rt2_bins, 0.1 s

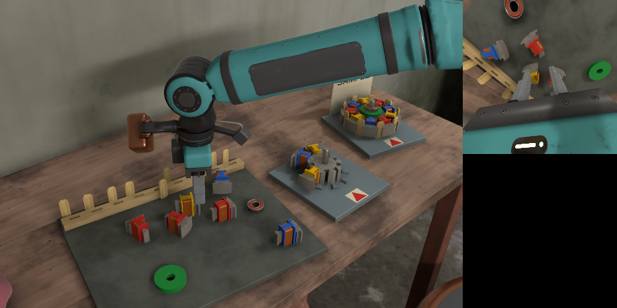R 711 -318 89, -1 0 -100, 16 99 0, 37. Camera 855 439 710, -22 -79 -57, -96 26 0

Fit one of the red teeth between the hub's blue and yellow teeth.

0 144 130 126 128 128 141 169
